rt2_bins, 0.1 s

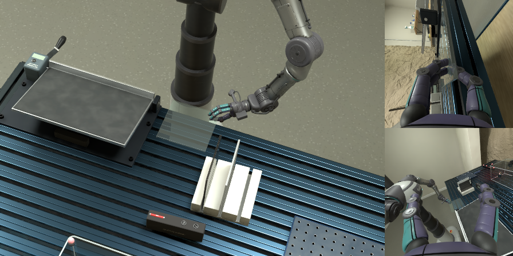R 314 -353 468, 17 98 -7, 94 -18 -27, 83, tips 0 -50 96, 8 49 97, -8 49 97. L 257 136 4, 57 -79 -21, -12 17 -98, 0, tips 0 6 96, 8 -5 96, -8 -5 96. Camera 1446 368 1500, -60 -14 -79, -32 94 7

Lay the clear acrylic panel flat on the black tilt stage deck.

0 128 128 128 128 128 128 0 128 128 128 128 128 128 128 128 128 128 128 134 129 129 128 255 128 127 129 128 128 128 128 128 128
